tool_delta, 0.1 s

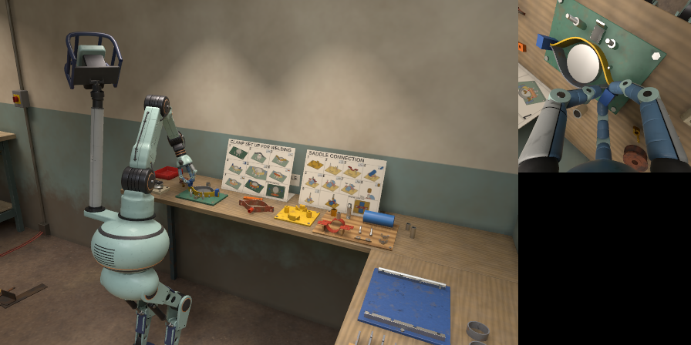R -368 756 2048, 37 90 -22, -81 42 40, 18, tips 0 -14 143, 18 6 145, -18 6 145. Base. Camera 1685, 1 32 95, 100 -3 0

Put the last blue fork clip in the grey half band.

R500503507499500500485t500500500i491498496m510498496 B500500500
